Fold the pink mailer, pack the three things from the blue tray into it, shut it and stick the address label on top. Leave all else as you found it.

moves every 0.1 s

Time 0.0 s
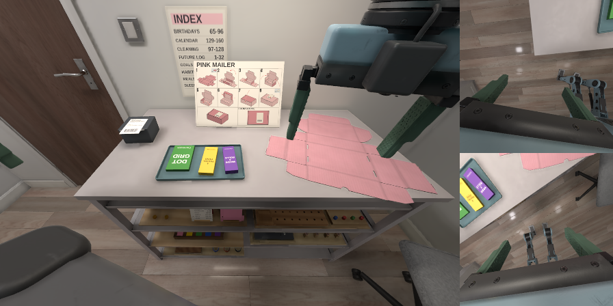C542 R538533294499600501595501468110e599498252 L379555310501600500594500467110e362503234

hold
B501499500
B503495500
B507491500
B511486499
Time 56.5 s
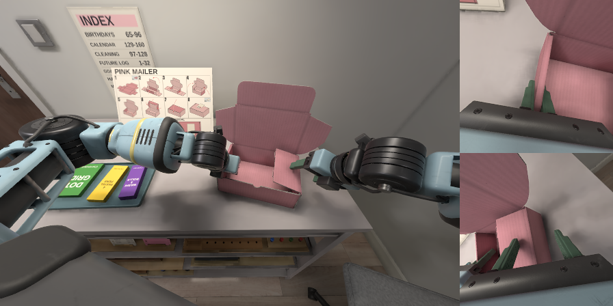C542 R555586327482578560588541474071e623531245 L498601342515584551596500473009e413549317

R498502501
hold
hold
hold
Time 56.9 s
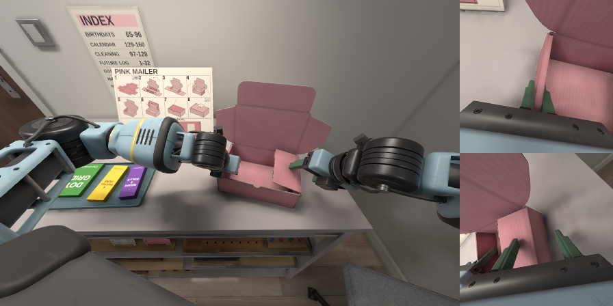C542 R555586327482578560588541474072e623531245 L498601342515584551596500473009e413549317

R494503502499500498500
R489505504498500494488
R485509505497500490500
R487513505496500487491
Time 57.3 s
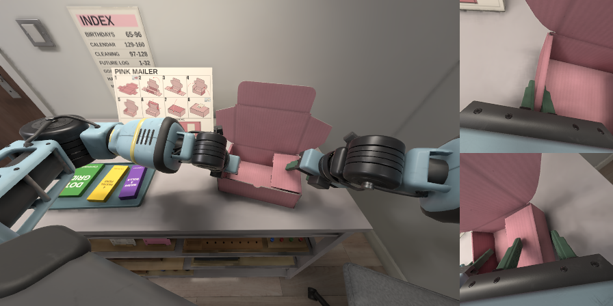C542 R551587328488580559590533473059e618530250 L498601342515584551596500473009e413549317

R489515504495499485500
R493517503494500483504
R497517502494500482500
R502516501494500482500e472493520
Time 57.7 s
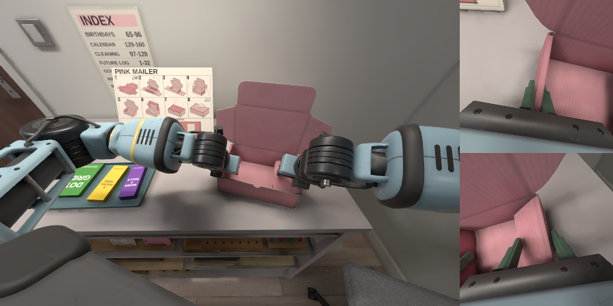C542 R547592329505584554595513472058e607528261 L498601342515584551596500473009e413549317

R506514499495500484500e477494515
R508514498496500487488e484496510
R509512498e494501504
R510509499499500498479
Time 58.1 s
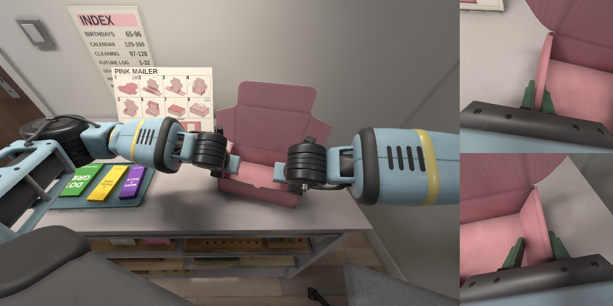C542 R550598328523585548596490472046e600525265 L498600342515584551596500473009e413549317

R509506499
R507504499500500501485
R506504499500501503500
R505505500500501503490
